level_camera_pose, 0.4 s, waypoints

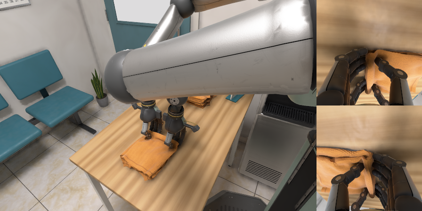R -77 595 574, 0 99 -12, 55 10 83, 17, tips 0 -21 144, 23 17 146, 0 14 147, -23 13 147. L 15 597 516, -9 100 -4, -56 -8 -83, 18, tips 0 22 145, 23 -13 147, 0 -14 147, -23 -15 146. Base. Camera 618, -5 61 79, 100 8 0
R481649393500599488555510583017t500500500i500500500m500500500r500500500 L504649379491600496444492417018t500500500i500500500m500500500r500500500 B500500500

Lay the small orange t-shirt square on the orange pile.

R480649393500599489555509583000t500505501i500494500m500490500r500492500 L503650378492600497444493417011t500501501i500508500m500509499r500507500
